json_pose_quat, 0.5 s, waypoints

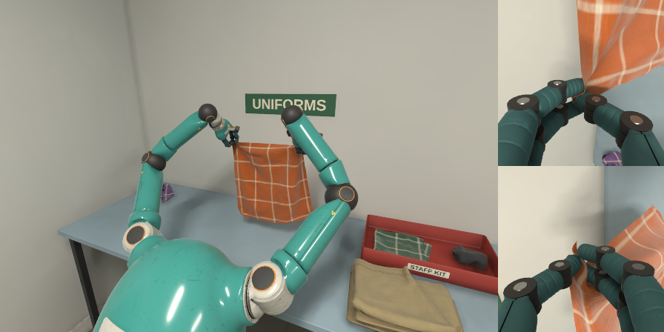R 612 -155 452, 76 2 -65, -65 -1 -76, 0, tips 0 -7 147, 12 5 148, -12 4 148. L 600 175 451, 77 2 -64, -64 -1 -77, 0, tips 0 0 145, 12 -4 147, -12 -2 147. Base. Camera -417 -470 735, 83 46 -32, 48 -88 -3
{"right": {"position": [0.612, -0.155, 0.452], "rotation": [0.302, -0.647, 0.636, -0.293], "gripper": 0.000, "thumb": [0.000, -0.007, 0.147], "index": [0.012, 0.005, 0.148], "middle": [-0.012, 0.004, 0.148]}, "left": {"position": [0.600, 0.175, 0.451], "rotation": [0.303, -0.646, 0.636, -0.295], "gripper": 0.000, "thumb": [0.000, 0.000, 0.145], "index": [0.012, -0.004, 0.147], "middle": [-0.012, -0.002, 0.147]}, "base": [0.000, 0.000, 0.000]}

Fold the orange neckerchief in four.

{"right": {"position": [0.578, -0.156, 0.448], "rotation": [0.299, -0.648, 0.638, -0.288], "thumb": [0.000, 0.009, 0.139], "index": [0.012, -0.008, 0.142], "middle": [-0.012, -0.010, 0.141]}, "left": {"position": [0.567, 0.175, 0.447], "rotation": [0.298, -0.650, 0.636, -0.289], "thumb": [0.000, -0.016, 0.135], "index": [0.012, 0.010, 0.140], "middle": [-0.012, 0.012, 0.140]}}
